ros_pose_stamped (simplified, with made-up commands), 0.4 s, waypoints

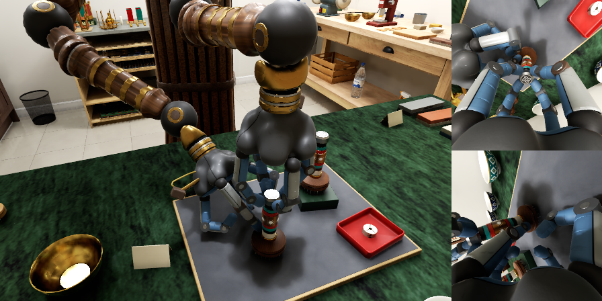R 833 229 63, 53 59 -61, -80 11 -59, 15, tips 0 0 179, 35 0 132, 0 34 132, -34 0 132. L 857 254 163, 0 0 -100, -31 95 0, 27, tips 0 23 177, 23 0 177, 0 -24 177, -23 1 177. Base. Camera 1256 189 527, -83 -4 -55, -2 100 -3
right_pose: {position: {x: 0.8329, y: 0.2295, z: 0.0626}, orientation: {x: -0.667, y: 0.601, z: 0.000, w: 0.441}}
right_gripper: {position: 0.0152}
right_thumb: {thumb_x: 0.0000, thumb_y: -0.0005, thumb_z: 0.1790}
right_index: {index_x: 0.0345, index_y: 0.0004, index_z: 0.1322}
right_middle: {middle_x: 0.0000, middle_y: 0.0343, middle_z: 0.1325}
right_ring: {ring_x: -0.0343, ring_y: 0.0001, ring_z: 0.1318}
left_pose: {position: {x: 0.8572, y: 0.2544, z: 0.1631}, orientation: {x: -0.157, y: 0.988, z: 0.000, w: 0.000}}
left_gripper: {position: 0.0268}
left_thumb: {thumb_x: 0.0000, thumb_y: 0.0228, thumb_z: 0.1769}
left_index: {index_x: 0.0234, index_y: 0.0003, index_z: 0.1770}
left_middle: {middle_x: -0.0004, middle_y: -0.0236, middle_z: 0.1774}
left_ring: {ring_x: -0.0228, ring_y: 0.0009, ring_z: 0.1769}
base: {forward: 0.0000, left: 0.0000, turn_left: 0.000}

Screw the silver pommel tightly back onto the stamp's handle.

right_pose: {position: {x: 0.8333, y: 0.2295, z: 0.0572}, orientation: {x: -0.667, y: 0.602, z: 0.001, w: 0.438}}
right_gripper: {position: 0.0139}
right_thumb: {thumb_x: 0.0000, thumb_y: 0.0006, thumb_z: 0.1785}
right_index: {index_x: 0.0346, index_y: 0.0004, index_z: 0.1321}
right_middle: {middle_x: 0.0000, middle_y: 0.0344, middle_z: 0.1324}
right_ring: {ring_x: -0.0344, ring_y: 0.0001, ring_z: 0.1317}
left_pose: {position: {x: 0.8575, y: 0.2536, z: 0.1626}, orientation: {x: 0.233, y: 0.972, z: 0.000, w: -0.001}}
left_gripper: {position: 0.0120}
left_thumb: {thumb_x: 0.0000, thumb_y: 0.0154, thumb_z: 0.1734}
left_index: {index_x: 0.0110, index_y: 0.0011, index_z: 0.1706}
left_middle: {middle_x: 0.0014, middle_y: -0.0106, middle_z: 0.1709}
left_ring: {ring_x: -0.0102, ring_y: -0.0012, ring_z: 0.1704}
